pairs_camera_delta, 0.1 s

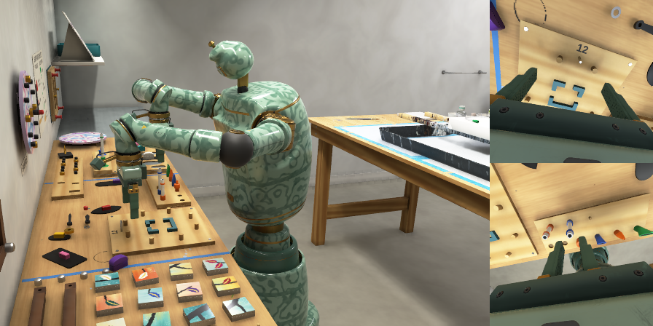R -280 -19 1497, -3 95 30, -33 -29 90, 26. L -311 117 1231, -3 96 28, -40 -27 88, 110. Base. Camera 557, 3 -96 -28

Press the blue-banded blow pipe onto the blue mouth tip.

R: position x=+0 y=+5 z=-3 rotation rx=-0.6 ry=+0.0 rz=+0.0 | L: position x=+0 y=+0 z=+1 | base forward=+0 left=+0 turn_left=+0.0
